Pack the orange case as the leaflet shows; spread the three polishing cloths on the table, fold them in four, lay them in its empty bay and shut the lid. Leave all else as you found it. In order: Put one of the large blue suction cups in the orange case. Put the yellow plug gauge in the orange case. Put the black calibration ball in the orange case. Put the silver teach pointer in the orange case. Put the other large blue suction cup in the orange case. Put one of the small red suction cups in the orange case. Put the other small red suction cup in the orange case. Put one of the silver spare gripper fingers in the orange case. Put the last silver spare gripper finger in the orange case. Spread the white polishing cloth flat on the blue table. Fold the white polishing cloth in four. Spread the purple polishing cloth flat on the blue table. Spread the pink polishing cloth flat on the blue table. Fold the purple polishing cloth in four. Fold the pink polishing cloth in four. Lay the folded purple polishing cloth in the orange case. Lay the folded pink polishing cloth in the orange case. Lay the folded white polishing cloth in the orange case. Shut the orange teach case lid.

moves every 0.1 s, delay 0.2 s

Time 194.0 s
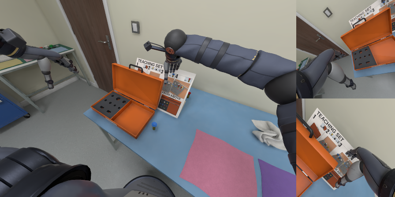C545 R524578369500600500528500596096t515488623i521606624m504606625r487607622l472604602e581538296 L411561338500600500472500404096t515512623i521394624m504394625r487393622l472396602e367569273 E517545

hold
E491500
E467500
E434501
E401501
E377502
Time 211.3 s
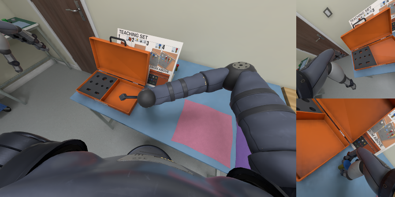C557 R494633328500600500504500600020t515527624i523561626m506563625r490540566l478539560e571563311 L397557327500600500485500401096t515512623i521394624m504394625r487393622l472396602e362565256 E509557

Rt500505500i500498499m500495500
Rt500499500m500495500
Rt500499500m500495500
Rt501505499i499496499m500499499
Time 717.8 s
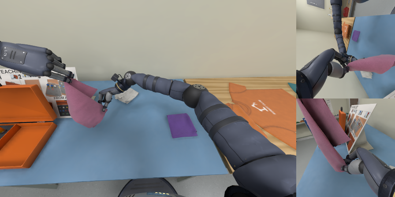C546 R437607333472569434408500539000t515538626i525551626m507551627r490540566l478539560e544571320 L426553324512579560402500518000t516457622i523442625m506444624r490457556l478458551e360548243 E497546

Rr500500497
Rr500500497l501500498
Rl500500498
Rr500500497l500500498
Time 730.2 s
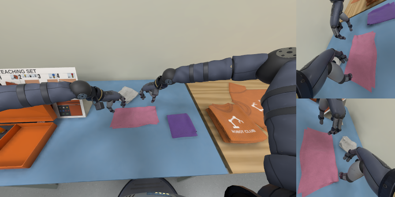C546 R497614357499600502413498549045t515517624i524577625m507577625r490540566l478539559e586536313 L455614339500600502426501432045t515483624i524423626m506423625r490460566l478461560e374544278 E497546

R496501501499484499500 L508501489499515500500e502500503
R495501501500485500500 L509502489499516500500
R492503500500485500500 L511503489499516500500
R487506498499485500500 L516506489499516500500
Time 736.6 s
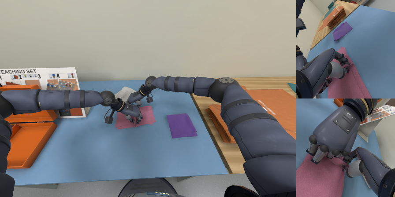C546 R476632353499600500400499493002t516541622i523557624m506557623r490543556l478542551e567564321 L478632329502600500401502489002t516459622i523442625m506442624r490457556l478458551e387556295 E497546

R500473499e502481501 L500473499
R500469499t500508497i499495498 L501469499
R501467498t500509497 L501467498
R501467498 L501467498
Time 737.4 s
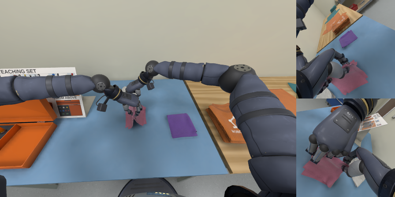C546 R477609352499600500400499493001t516541623i523557624m506557624r490543556l478542551e571551320 L479609327502600500401502489002t516459622i524442624m506442624r490457556l478458551e385545292 E497546

R519483482e523484491 L520484481
R522489480 L522490479500501501500
R521493481500500499500 L521494480500501501500
R517496483 L517495483500500501500e512485505
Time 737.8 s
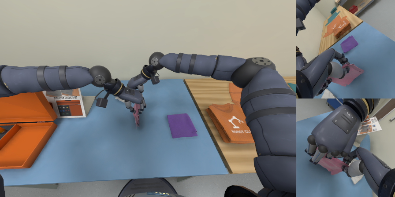C546 R482599347499600500400499493001t516541623i523557624m506557624r490543556l478542551e578544318 L485599322501600500401501489002t516459622i524443624m506442624r490457556l478458551e387538292 E497546

R513497487 L513497487e511487504
R509499491 L509498491
R505499496 L505499495
R501500499
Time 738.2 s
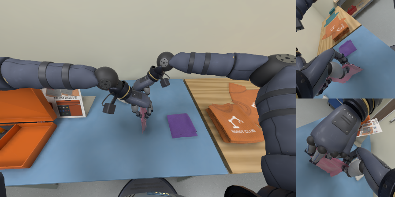C546 R490597339500600501400500493001t516541623i523557624m506557624r490543556l478542551e587541314 L492597315500600500401500490002t516459622i524443624m506442624r490457556l478458551e393532295 E497546

hold
hold
hold
L500500500
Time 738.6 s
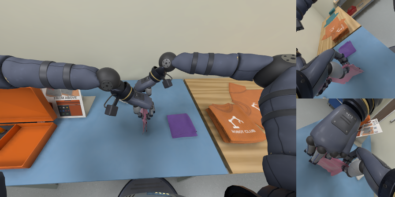C546 R491597338500600500400500493001t516541623i523557624m506557624r490543556l478542551e588541313 L493597313500600500401500490002t516459622i524443624m506442624r490457556l478458551e394532295 E497546

hold
hold
hold
hold
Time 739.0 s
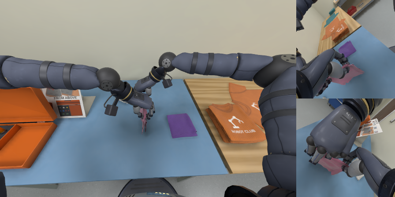C546 R491597338500600500400500493001t516541623i523557624m506557624r490543556l478542551e588541313 L493597313500600500401500490002t516459622i524443624m506442624r490457556l478458551e394532295 E497546

hold
hold
hold
hold
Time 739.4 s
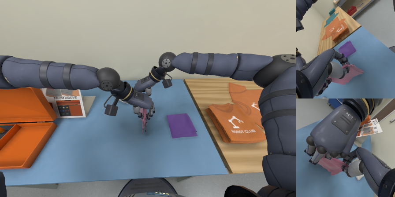C546 R491597338500600500400500493001t516541623i523557624m506557624r490543556l478542551e588541313 L493597313500600500401500490002t516459622i524443624m506442624r490457556l478458551e394532295 E497546

hold
hold
R490509498500501500500 L491509499
R479518497 L481517498
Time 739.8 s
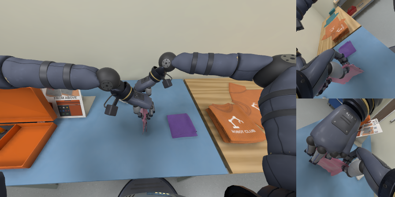C546 R491597338500600500400500493001t516541623i523557624m506557624r490543556l478542551e588541313 L493597313500600500401500490002t516459622i524443624m506442624r490457556l478458551e394532295 E497546

R470521497500500499500e473503511 L471520497500501499500
R466518497500500498500 L466518497501501498500
R465515496 L464516496500500498500m499504499e469517474
R465512496501500498500 L465512496500500498500e470515471
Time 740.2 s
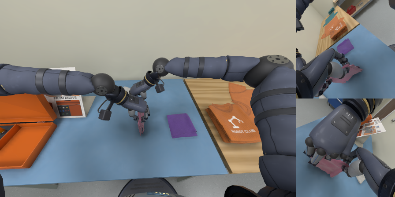C546 R484603337501600500400501494001t516541623i523557624m506557624r490543556l478542551e581542316 L486602313500600500400500490002t516459622i524442624m506442624r490457556l478458551e387536292 E497546

R467512496501500498500 L467512496500500498500e474516471
R467514497501500497500 L467514497500500498500m500504498e477517471
R468516497 L468516497500500498500e479517471
R469518497500500498500 L469518497500500498500e481517471
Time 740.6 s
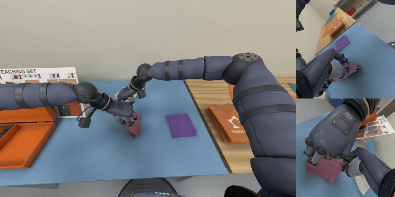C546 R469609336504600500400504494001t516541623i523557624m506557624r490543556l478542551e566542320 L472608311504600500401504490001t516459622i524443624m506442624r490457556l478458551e375544280 E497546

R471521497500500498500 L471521497500500498500e483516472
R473522497501500498500 L473523497500500498500e487515475
R475523497 L474523498e491511480
R477522498e476519499 L476522498
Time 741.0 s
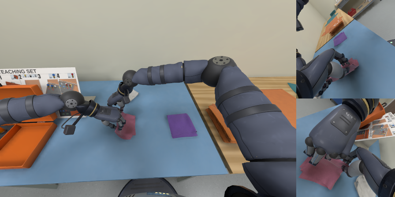C546 R456617335508600500401508494001t516541623i523557624m506557624r490543556l478542551e551546321 L459616310507600501401507490001t516459622i524442624m506443624r490457556l478458551e367551268 E497546

R479520498e481526499 L480520498
R482518498e484526499 L483518498
R486512499e489519497 L486513499
R490508499e492515498 L489508499
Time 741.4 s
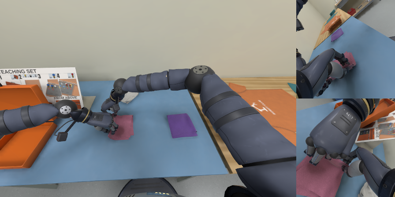C546 R446626333509600501401509494001t516541623i523557624m506557624r490543556l478542551e540554321 L448626309508600501401508490001t516459622i524442624m506442624r490457556l478458551e364556260 E497546

R495503499 L495503500
hold
hold
hold
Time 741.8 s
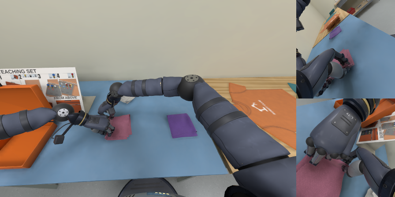C546 R441630333509600501401509494001t516541623i523557624m506557624r490543556l478542551e536561320 L444630308508600501401508490001t516459622i524442624m506442624r490457556l478458551e363557257 E497546

R500500500
hold
R499501500t500507498i499496499m500496499r500499501l500500501 L499501500t500493498i499504499
R498503500t500502500i500499500m500499500r500498503l500500503 L498502499501500499500t500499500i499502500m500501500r500500503l500501501
R496503500499500501500t499491501i501506501m500506501r500499505l500499505e498510499 L496503499t499509502i500495501m500494501r500502508l501502504
R494502500t499488502i501508501m500508501r500498506l501498504e499513498 L494502499500500501500t499512502i500493501m500493501r500501506l501502505
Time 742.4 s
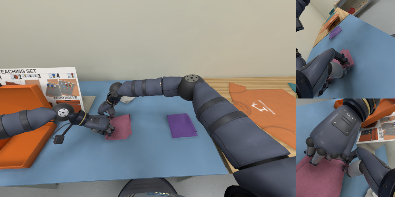C546 R441630333509600501401509494001t516541623i523557624m506557624r490543556l478542551e536561320 L444630309508600501401508490001t516459622i524442624m506443624r490457556l478458551e363557257 E497546

R493501500500500502500t499486501i500509500m500509501r500499504l500499503e499513498 L493501500499500503500t500514501i500490500m500491501r500501503
R492500500500500503500t500490500i500508500m500507500r500500502e499511498 L492500500500500503500t500510500i500492500m500493500r500500502
R491500499t500494500m500506500r500500502l500500502e495508498 L491500499500500502500t500506500m500495500r500500502l500500502
R489499498500500502500r500500502e494508497 L489499498500500502500t500503500m500497500r500500502
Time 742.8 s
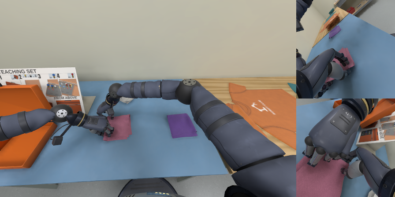C546 R439631333507600500400507494020t515530624i524564625m506564625r490541562l478540556e535565319 L441631308507600501401507490019t515470624i523436625m506436625r490459563l479460556e362557255 E497546

R488497498500500503500r500500502e494510497 L488497499500500503500i500499500r500500502l500500502
R488494499500500504500r500500502l500500501e495510497 L487494499499500504500t500501500
R489490499500500504500t500499500i500502500m500501500 L489490499499500504500t500502500i500498500m500498500r500501501
R492484499r500499501 L492483499l500501501
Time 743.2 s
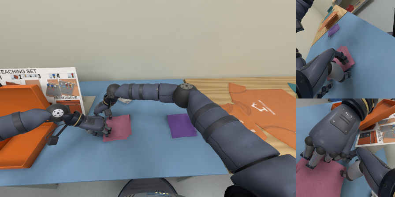C546 R434631333503600500400503494031t515524624i524569625m506570625r490541564l478540558e533569318 L437631308504600501401504490030t515476624i523431625m506431625r490459565l479460558e362557253 E497546

R496478499t500497500i500503500m500503500l501499501 L496478499t500503500i500497500m500497500
R501474500 L501475499
R512472501t501496500i500504500m500504500 L512472501t500504500i500496500m500496500
R525471503 L525471503
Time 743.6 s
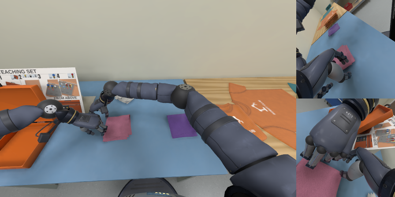C546 R430624332500600500400500494034t514523624i524571625m506572625r490540566l478540559e531569318 L433624307500600500400500490034t515478624i523429625m506428625r490460566l478461559e361556249 E497546

R536474504t500497500i500503500m500502500e537484508 L537474504t500503500i500497500m500497500
R543481504m500501500e542486507 L544482504
R548489504t500497500i500502500m500502500e546492504 L548490505t500502500i500498500m500498500e515486541
R551497505e549498501 L550496505e521486546
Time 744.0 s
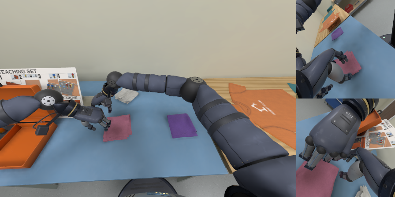C546 R440613333500600500400500494041t515519624i524575625m506575625r490540566l479539559e541563321 L442613308500600500400500490042t515481624i524425625m506425625r490460566l478461559e362553254 E497546

R552499506 L552498505t500502500e526485548
R553501505 L553500504e529487547
R553500505 L552500504e535488546
R553500505 L552500505e539488544
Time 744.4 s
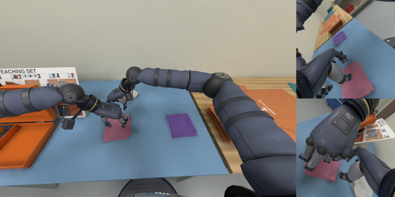C546 R460609335499600500400499494046t515517624i524577625m506577625r490540566l479539559e562560322 L463609310500600500400500490045t514483624i524423625m506423625r490460566l478461559e371546274 E497546

R552500505 L552500505e543489541
R552500505 L553499505e544490537
R551500504 L551499505e547493533
R549500504 L549500504e545494528
